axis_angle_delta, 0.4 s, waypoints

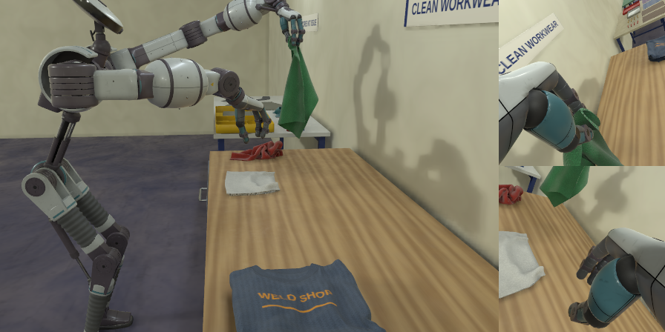R 703 -335 1081, 13 11 -99, 77 62 17, 43, tips 21 27 153, 30 90 155, 6 90 154. L 914 102 1391, 12 -22 -97, -47 84 -25, 3, tips 23 -43 153, 29 -67 155, 6 -65 155. Base. Camera 586 -1823 1417, 7 96 -29, 100 -7 0

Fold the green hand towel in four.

right position: 0.0 -0.1 0.0; rotation: 0.01 0.47 0.88 0.3; gripper: 4.3; thumb: 0.0 0.0 0.0; index: 0.0 0.0 0.0; middle: 0.1 0.0 0.0
left position: 0.0 -0.1 0.1; rotation: 0.12 0.15 0.98 0.5; gripper: 0.0; thumb: 0.1 -2.8 -1.0; index: 0.0 1.9 -0.8; middle: 0.1 0.9 -0.5
base: 0.2 -4.0 0.1
